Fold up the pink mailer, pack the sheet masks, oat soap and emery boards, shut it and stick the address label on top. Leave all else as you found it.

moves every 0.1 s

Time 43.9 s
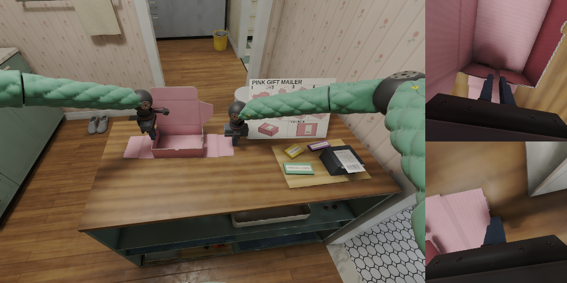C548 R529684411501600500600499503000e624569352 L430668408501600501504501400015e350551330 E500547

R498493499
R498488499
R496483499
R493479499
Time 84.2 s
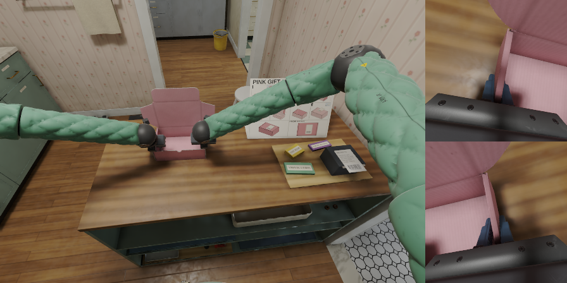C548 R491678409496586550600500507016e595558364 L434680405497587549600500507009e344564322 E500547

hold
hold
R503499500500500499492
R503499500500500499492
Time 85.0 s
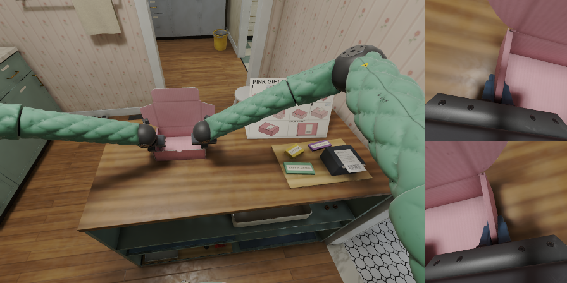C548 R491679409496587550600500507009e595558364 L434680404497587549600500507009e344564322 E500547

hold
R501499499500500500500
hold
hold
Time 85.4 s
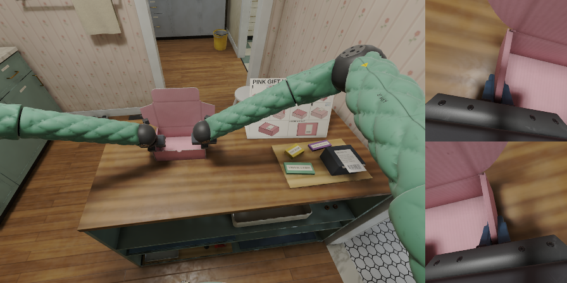C548 R491679409497587550600500507009e595558364 L434680404497587549600500507009e344564322 E500547

hold
hold
hold
R500499500500500500507
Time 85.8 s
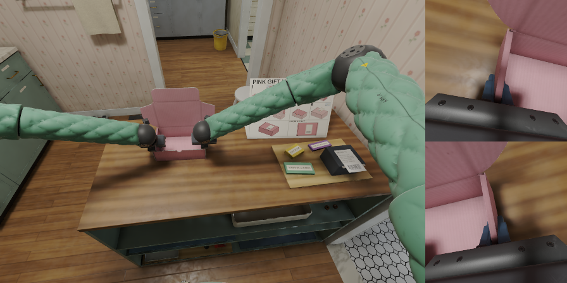C548 R491679409497587550600500507009e595558364 L434680404497587549600500507009e344564322 E500547

R500502500
R501506499
R501510499e493510501
R501514499500500500507e492512501
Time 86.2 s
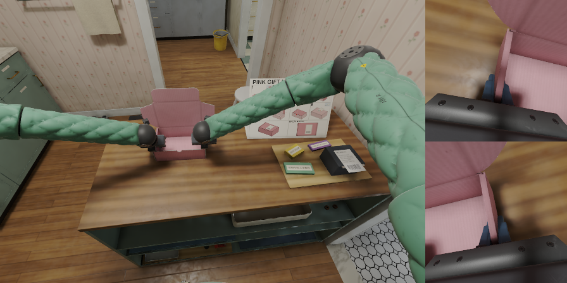C548 R491680409497587550600500508009e595559364 L434680405497587549600500507009e344565323 E500547

R501516499e492514501
R501517499
R501515500502500500507
R501513501504500500510
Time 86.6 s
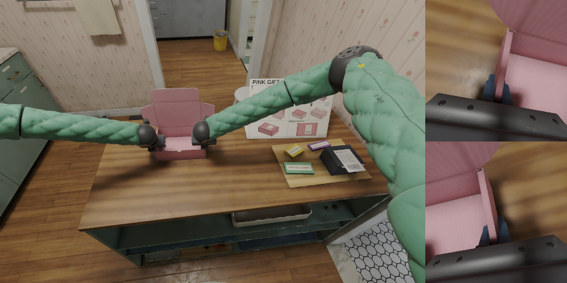C548 R491681409497588547600499507010e594559365 L434680405497587549600500507009e344565324 E500547

R504513501504500496500
R506513501505500492500
hold
R503512502505501497500
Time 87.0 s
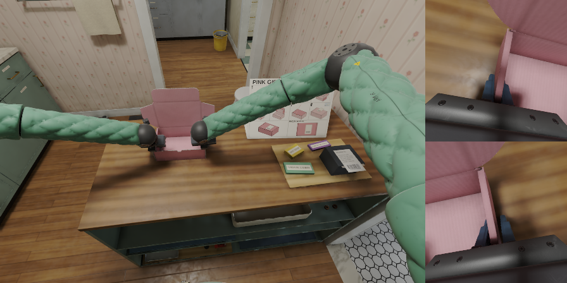C548 R492681409502588547599493508020e591557366 L434680405497587549600500507009e344564324 E500547

hold
hold
R501490488 L501500499500500500513
R501467475 L501497497
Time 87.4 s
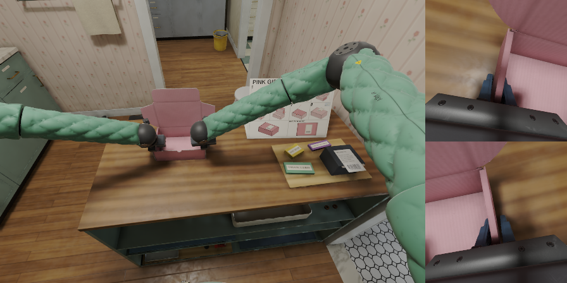C548 R492678406503588547599492507020e591556365 L434680405497587548600500507022e344564323 E500547

R500447467 L501479487501500500500e495489496
R504442466503503500500 L501458476e487480488
R521450466499510501500 L501443469501503499500e481472481
R542466470496519503540e536484489 L499446471499506498500
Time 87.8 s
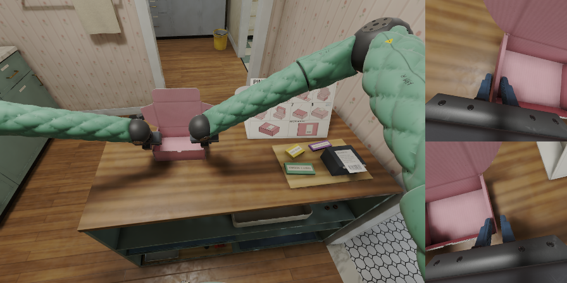C548 R498658392507588548600493498020e599543363 L434664395499587549600499504022e339556316 E500547

R559484478493525504540e546495485 L492459483495515495500
R565495485492528505540 L485472495492523493538
R562501489492527504526 L481485503492525492500
R555501489493525504500 L482490506493524491500
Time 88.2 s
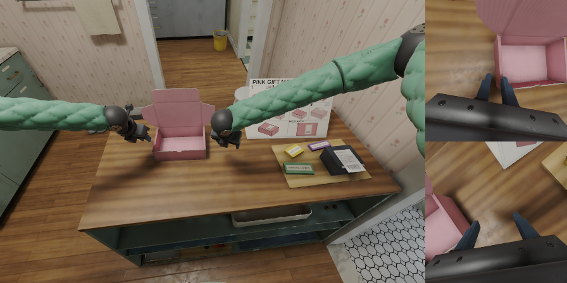C548 R522656387516593534593498462073e620543356 L428654393521590538596488475032e329546304 E500547

R550500489493523503500 L483493506493522492500
R549500488493522503500e537505480 L483493507494521492500e496503493
R548499488494521504500e536503478 L484493507495520493500e494520492
R549499489495522504500 L484494507496521492500e494533492
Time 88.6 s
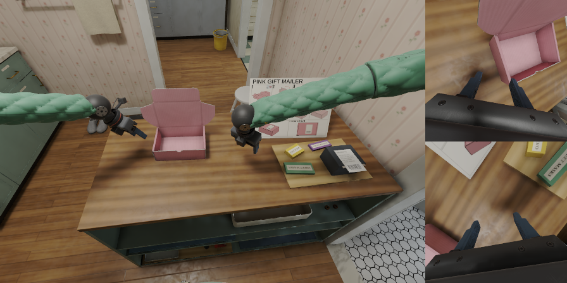C548 R541656383519596520577498436073e637544346 L421652396539589522583476450060e325546297 E500547

R554499489495524505500 L484493511498524491500e498531497
R557501488495525506500 L484493517502525489500e503526505
R560500487497526508500 L487491524507525487500
R564501486497528509500e550508451 L489492530512525486500
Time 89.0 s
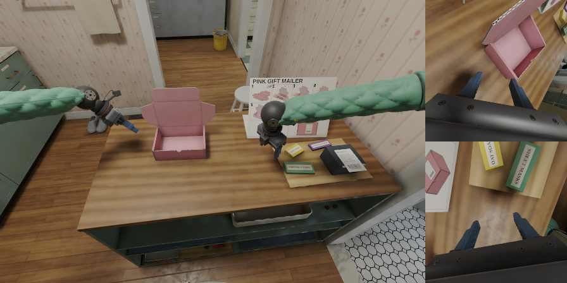C548 R562656379516598509553499415073e658546330 L414649403556582509560467427060e324556296 E500547

R563500486498528509500 L493492534516522485500
R563500487498528508500 L493492537518521484500
R556501487498525507500 L494493535519519484500
R550500490498522507500 L494492536519519484500
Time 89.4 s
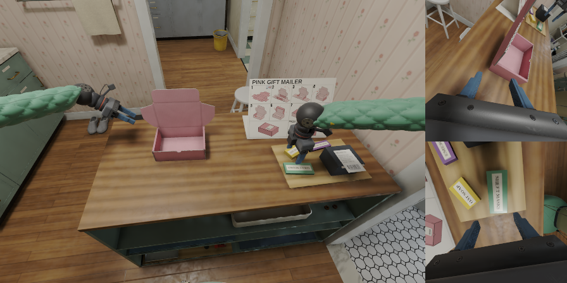C548 R587658374506600501516500401073e677550306 L410647418575566507528478406060e328569301 E500547

R537500492499516506500e518504469 L495493532517517485500
R526500494499512504500e510501482 L496494529515515487500
R513498497 L496495522512512490500e526532524
R504498498500502500500 L497495514509508493500e521529516
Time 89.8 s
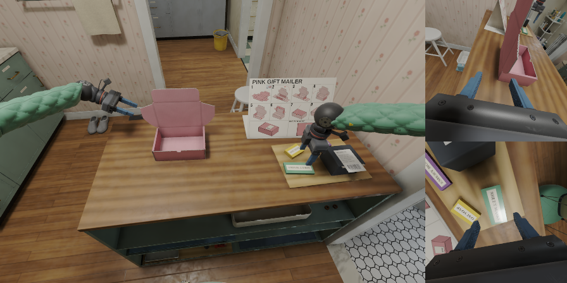C548 R598657372500600499498499400073e684550294 L408644430587550501503496400060e336580310 E500547

L498499505
L500497501502501499500
hold
hold
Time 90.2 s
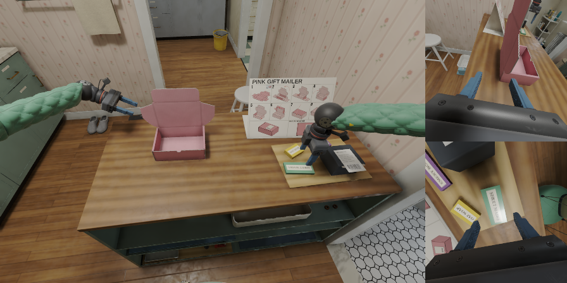C548 R598657372500600500498500400073e684550294 L408644432588547500500500400060e338584310 E500547

R502518500
R502537501501499500500 L500499499
R502548501e488516522
R501544500
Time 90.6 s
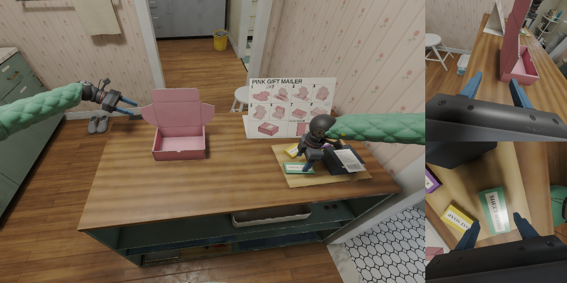C548 R599669373500600500499500400073e682554298 L408644432588547500500500400060e338584311 E500547

R500534499
R500522498
R500510498
hold
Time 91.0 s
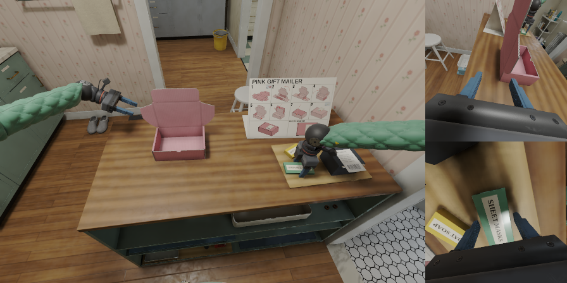C548 R599680372500600500499500400073e680558301 L408644432588547500500500400060e337584310 E500547

R500499499
R500499499500500500460
R500499500500500500460
R500499499500500500460
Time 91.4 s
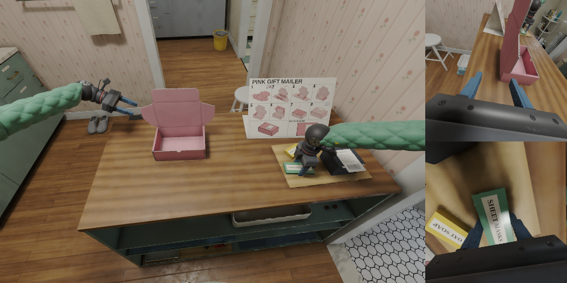C548 R599680373500600500499500400057e680558301 L408644432588547500500500400060e338584310 E500547

R500499499500500500490
R500499499500500500490
R500499499500500500490
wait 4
R501484499
R500468499
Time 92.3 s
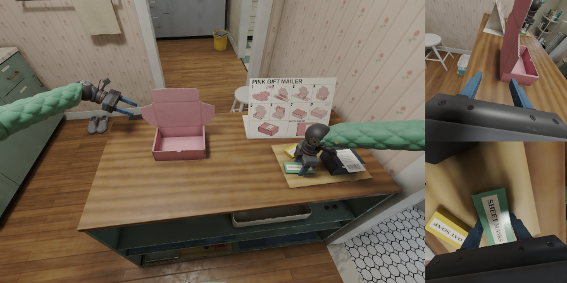C548 R599679372500600500499500400057e680558300 L408644432588547500500500400060e337584310 E500547

R499450499e504482494
R494441501500498500500e503480497
R478446506500491500500e493483512
R459462511499484500500e480486535
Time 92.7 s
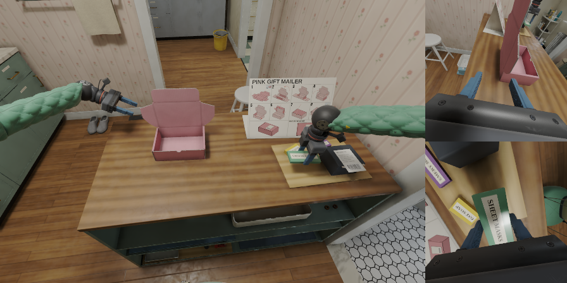C548 R595658374500600501504501400057e682550297 L408643432588547500500500400060e337584311 E500547

R443481516499479499500e467492554
R438493518500477500500e461496559
R435499517500475500500e455500560
R436496517501475501500e454498556
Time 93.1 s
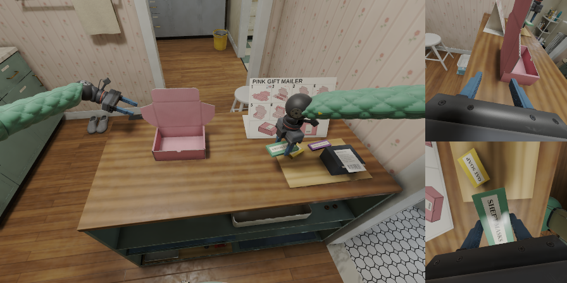C548 R571653380500600500535500406057e669547317 L408644432588547500500500400060e338584310 E500547

R437500515501475500500e451503554
R438496516501475501500e449503550
R436499516500475501500e445503549
R437499518500475501500
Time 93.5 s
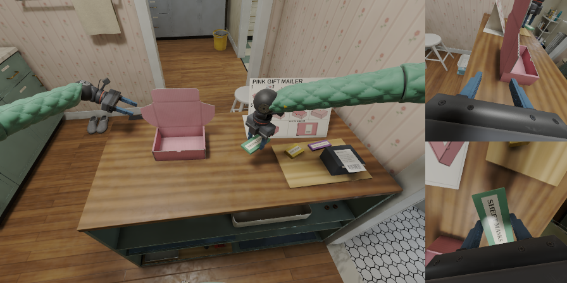C548 R548653386500600500563500422057e649547337 L408644432588547500500500400060e337584310 E500547

R438497518500476500500
R438499516500476500500
R437498517501475501500e439507536
R437498517501475501500e437507533
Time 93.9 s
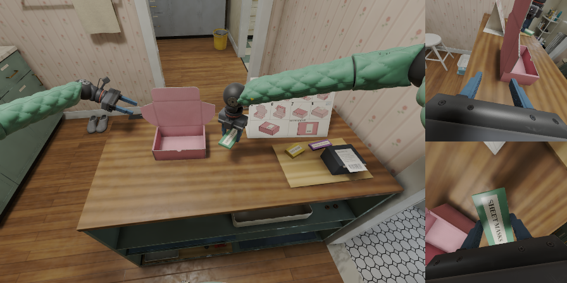C548 R519653394500600500588499453057e627547351 L408643431588547500500500400060e338583309 E500547

R438498516501476501500e437508529
R436500516500475500500
R438499518501476500500
R440503517501477501500
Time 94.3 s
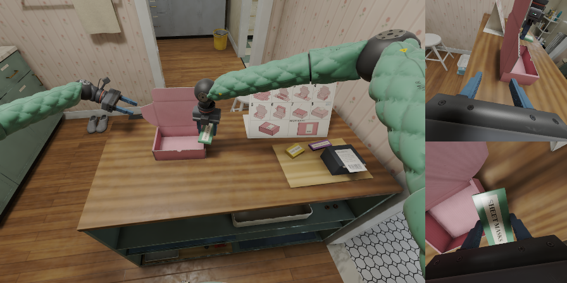C548 R496653400500600499598499482057e603549362 L409643431588547500500500400060e338583309 E500547

R453522512501481501500
R470542507500487500500
R486553503e467539504
R498551501501498501500e478536501
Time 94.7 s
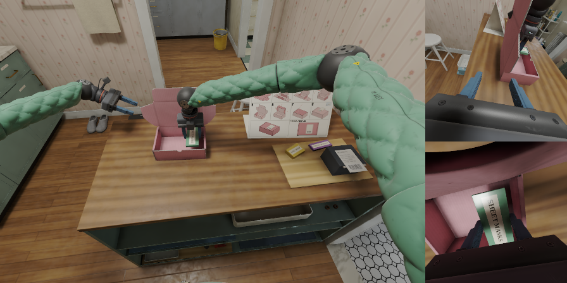C548 R478667405501600499600499506057e587560365 L409643431588547500500500400060e339583309 E500547

R503543499501500501500
R504531498
R502515499
R501505499500500500510
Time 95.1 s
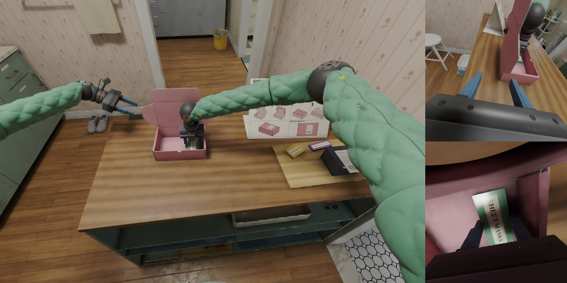C548 R478682405500600500600500506057e584569364 L409644431588547500500500400060e338583309 E500547

R500499499500500500508
R501498499
hold
hold
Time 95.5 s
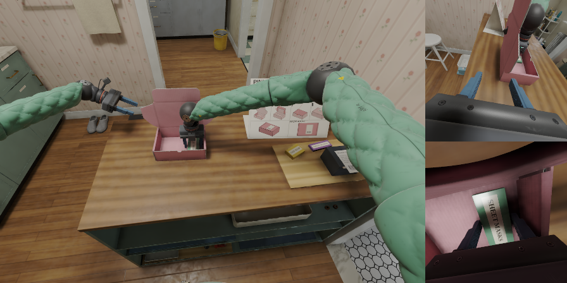C548 R478682406500600500600500506065e585569365 L409644431588547500500500400060e339583309 E500547

hold
hold
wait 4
R501471499
R503444499
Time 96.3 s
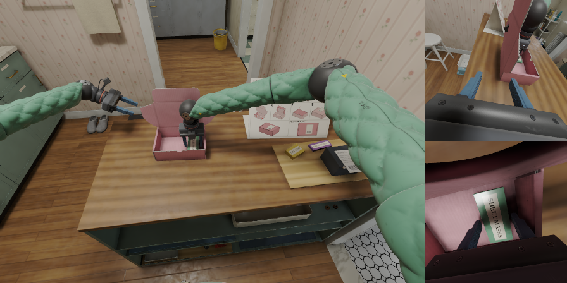C548 R478675405500600500600500506065e585567364 L409644431588547500500500400060e338583309 E500547

R514432498501503500500
R529443495500507500500
R548464495500512500500e538479492
R562487494499515500503
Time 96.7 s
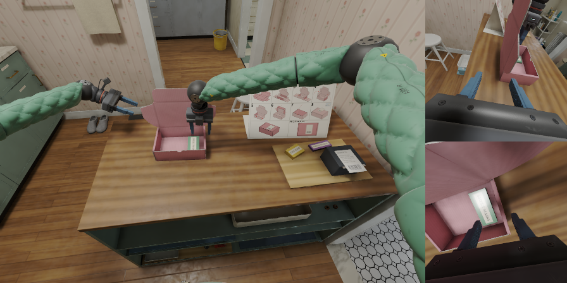C548 R488656405500600501600500497065e600553363 L409644431588547500500500400060e339583309 E500547

R570498494499517500500
R570499494500517500500
R570500493500517500500e550499480
R571500493500517500500e549500476
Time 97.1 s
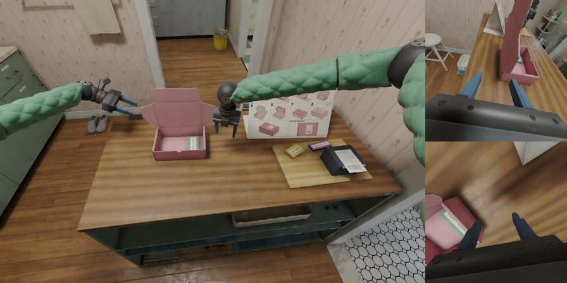C548 R516656402500600501596501473068e623550354 L409644431588547500500500400060e338583309 E500547

R570499493499517500500e548501474
R570499493499517499500e545501472
R569500493500517499500e542502471
R569501493500517500500e541502469
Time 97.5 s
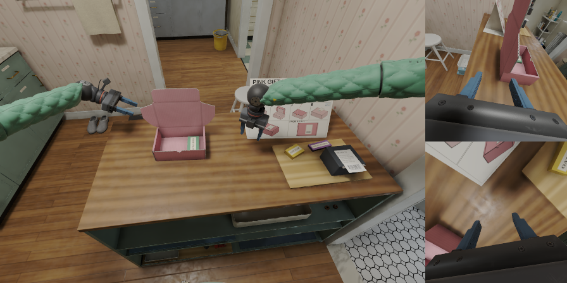C548 R544657401500600500587500451068e644549341 L408644431588547500500500400060e338584310 E500547

R570500493500517500500e540501467
R571498494500517500500
R569501493500517500500
R569500493500517500500
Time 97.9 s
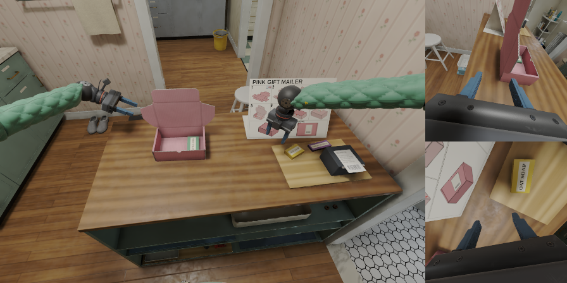C548 R576658398499600501570501429068e662549325 L408644432588547500500500400060e338584310 E500547

R565500493500516499500e527502469 Le508505509
R558500494500514499500e520501475
R544499496500511500500e514501482 Le508506509
R531499497500507500500
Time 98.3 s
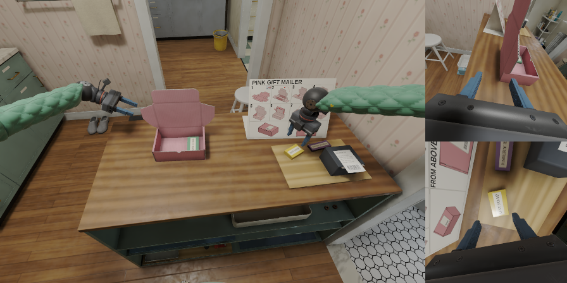C548 R596658397500600501557501418068e674549311 L408644432588547500500500400060e337584310 E500547

R517499497500504500500
hold
hold
hold
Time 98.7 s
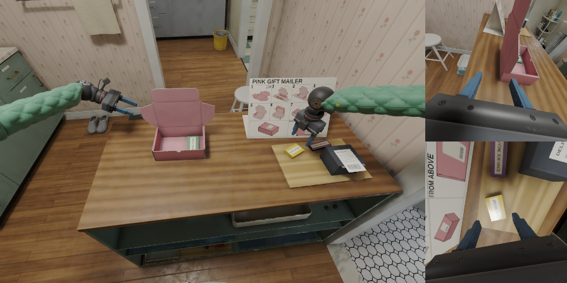C548 R600657396500600500554501416068e676549308 L408644432588547500500500400060e337584310 E500547

R500499499
hold
R500500500
hold
R499499499
hold
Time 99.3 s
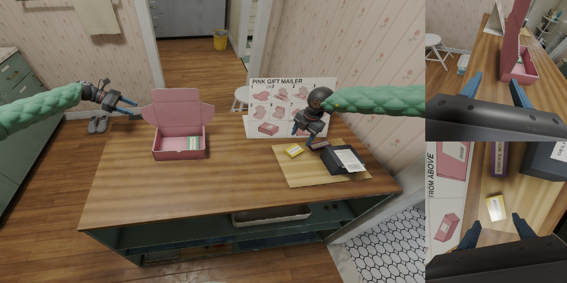C548 R600657397500600500554501416068e676549308 L408644432588547500500500400060e337584310 E500547

hold
R501517498500500499500
R500535498
R500545498499500500500
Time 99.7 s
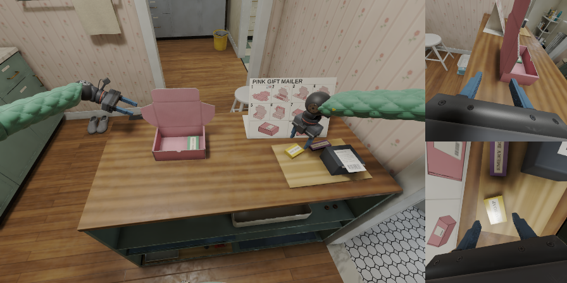C548 R600662396501600500554500416068e674552310 L408644432588547500500500400060e337584310 E500547

R500543499e485519520
R501533499
R500522499
R500510498
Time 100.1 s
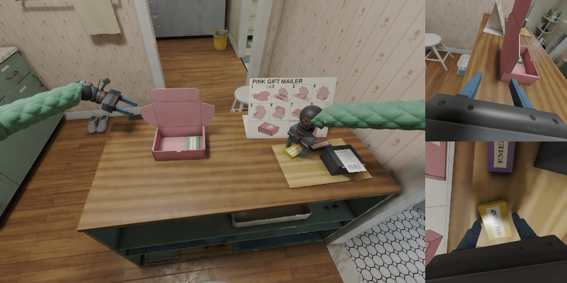C548 R600679396500600499554499416068e671557314 L408644432588547500500500400060e337584310 E500547

hold
hold
R500499499500500500460
R500499499500500500460
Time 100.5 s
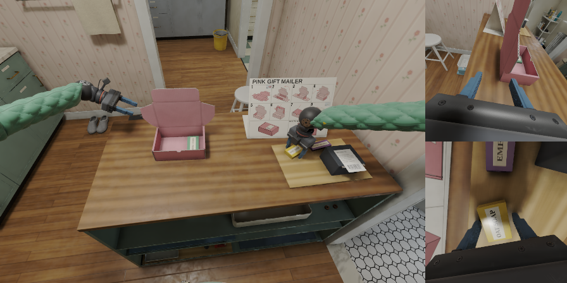C548 R600680396500600500554500416068e671558314 L408644432588547500500500400060e337584310 E500547

R500499499500500500460
R500499499500500500490
R500499499500500500490
R501499499500500500490
hold
hold
R500499499
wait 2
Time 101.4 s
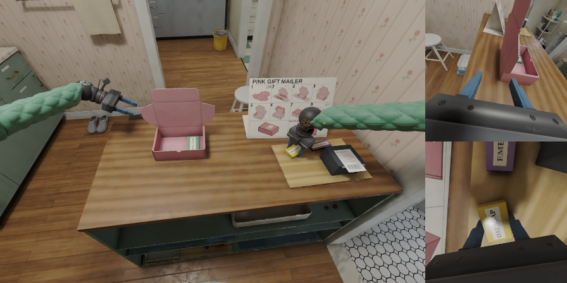C548 R600680396500600499554499416051e671558314 L408644432588547500500500400060e337584310 E500547

R500484499
R500467499
R499448499e504480496
R494441499500499500500
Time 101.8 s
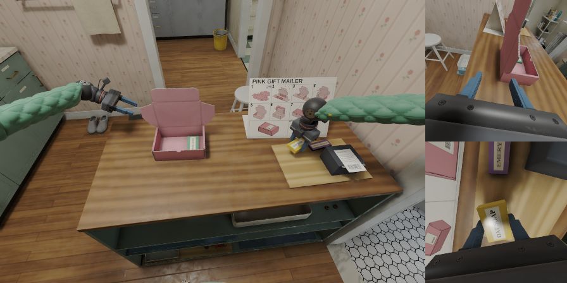C548 R599665396500600500554500416051e673553311 L408643431588547500500500400060e337583310 E500547

R477447501500495500500
R457463502500491500500
R441481504500487499500e469494540
R436493505500486500500e462497546
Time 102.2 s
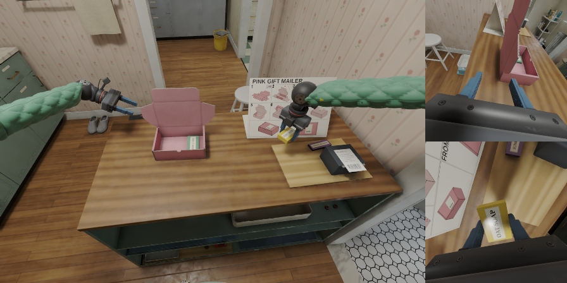C548 R581653398501600500566499425051e669546317 L408643432588547500500500400060e337584311 E500547

R434498505500486500500e458500547
R435498503500486500500e458502544
R434498502500485500500e454505544
R435497503500486501500e452503542
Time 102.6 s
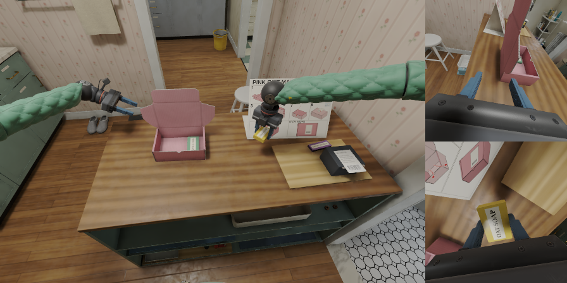C548 R557653399501600500578499437051e653546333 L408644432588547500500500400060e338584309 E500547

R435500502500486501500
R434497504501486501500
R435498504501485500500
R434499504500485500500e444507534
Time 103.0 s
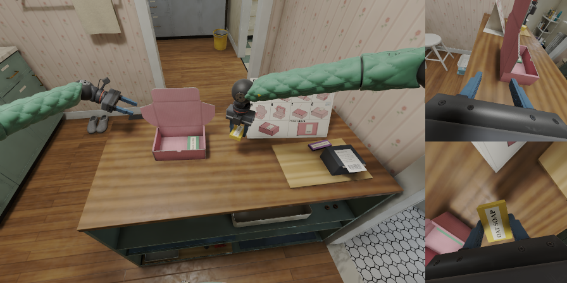C548 R527653401501600500590499457051e634547348 L408644431588547500500500400060e338583309 E500547

R436499503500486501500e443508531
R436498503500486501500e442509528
R436498503501486501500e442511525
R435498503501486500500e438511524
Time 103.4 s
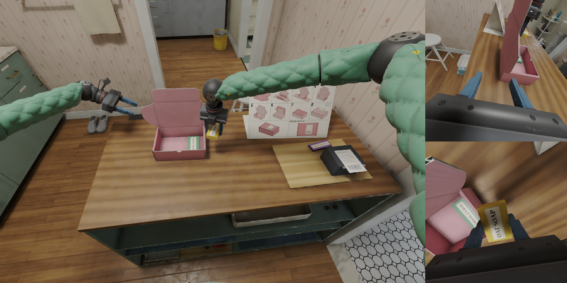C548 R500653402501600500597499476051e613549358 L409644431588547500500500400060e338584309 E500547

R435498503500486500500e436511521
R434499503500485500500
R437500504501486501500
R439504503501487501500
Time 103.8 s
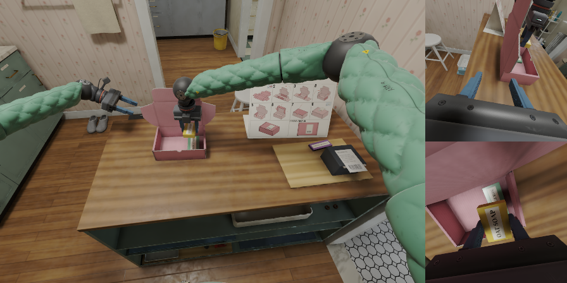C548 R476653404501600500600499494051e589551365 L409643431588547500500500400060e338583309 E500547

R451521502500489501500
R466540501500492500500
R485552500e468539499
R496552499501499501500e476537498
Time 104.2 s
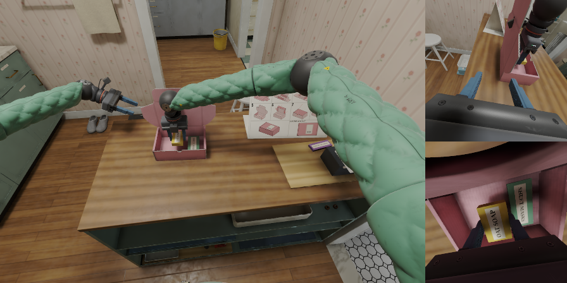C548 R461670404501600499600499506051e572563366 L409644431588547500500500400060e339584309 E500547

R503541500
R503531498
R502514499
R501504499501500500510
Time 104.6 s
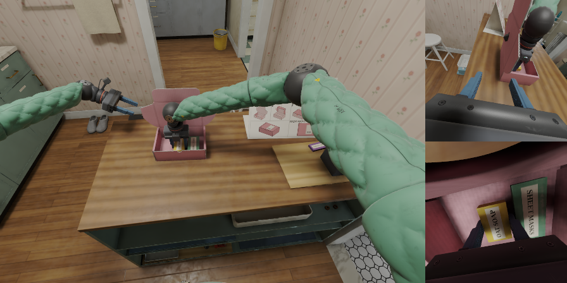C548 R461682404500600500600500506051e569571366 L409644431588547500500500400060e339583309 E500547

R501499499500500500509
hold
hold
R502499499
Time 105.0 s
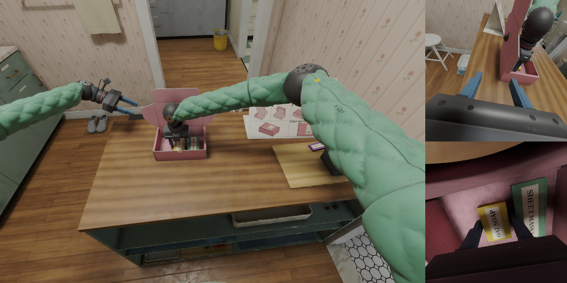C548 R461682404500600500600500506060e569571366 L409644431588547500500500400060e339583309 E500547

hold
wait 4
R502498499
hold
hold
